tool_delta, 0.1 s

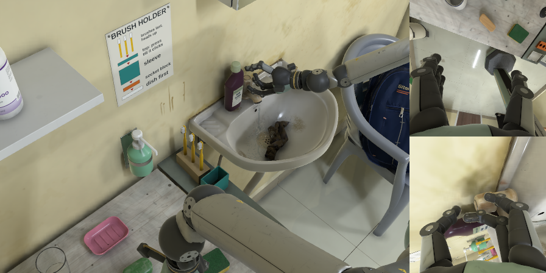R 178 1074 1212, -86 32 39, 29 95 -14, 8, tips 0 -42 145, 23 20 146, 0 -16 121, -23 19 146. L -28 919 382, 0 100 0, 53 0 85, 126, tips 0 76 145, 23 -74 147, 0 -74 147, -23 -74 147. Base. Camera 1259, 1 75 66, 100 -1 0

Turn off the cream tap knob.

R500492511503501500501t500500500i500499501m500500501r500499501 L502500501500500500500 B500500500
